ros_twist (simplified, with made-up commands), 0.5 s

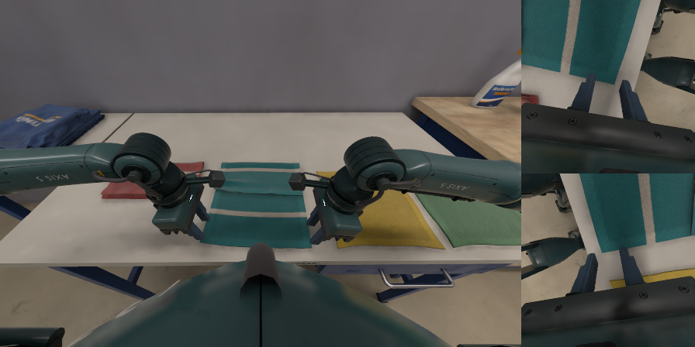R 292 -121 882, 0 18 -98, 100 -2 -1, 34. L 305 137 879, -1 -17 -98, -100 4 0, 36. Base. Head 0 46. Camera 110 0 1255, 70 0 -72, 0 -100 0

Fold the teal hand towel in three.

right_twist: {linear: {x: 0.006, y: 0.005, z: -0.021}, angular: {x: 0.00, y: 0.00, z: 0.00}}
right_gripper: {position: 0.034}
left_twist: {linear: {x: 0.006, y: 0.000, z: -0.020}, angular: {x: 0.00, y: 0.00, z: 0.00}}
left_gripper: {position: 0.036}
cmd_vel: {linear: {x: 0.000, y: 0.000}, angular: {z: 0.000}}
head: {pan: 0.00, tilt: 0.00}
